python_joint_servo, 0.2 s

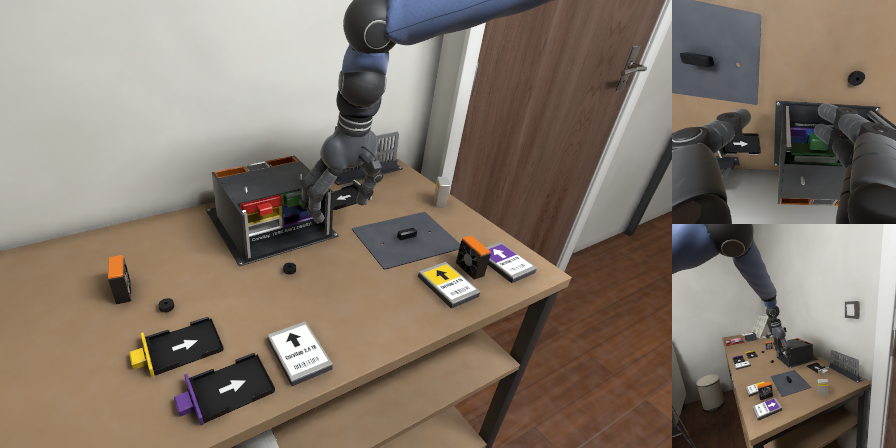R joints 105 30 -117 98 -65 0 68, 847 -149 905, 18 0 -98, 2 100 1, 88, tips 0 -56 176, 15 55 178, -15 54 178. Torso joints 691. Base. Camera 187 274 1388, 70 -44 -56, -51 -86 4
arm.servo_j([1.824, 0.523, -2.043, 1.706, -1.128, 0.003, 1.185])
arm.gripper.move(0.088)
arm.move_thumb(0.000, -0.056, 0.176)
arm.move_index(0.015, 0.055, 0.178)
arm.move_middle(-0.015, 0.054, 0.178)
torso.move(0.691)
base.move(0.000, 0.000, 0.000)

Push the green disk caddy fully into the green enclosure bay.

arm.servo_j([1.830, 0.510, -2.060, 1.680, -1.103, -0.006, 1.172])
arm.move_middle(-0.015, 0.055, 0.178)
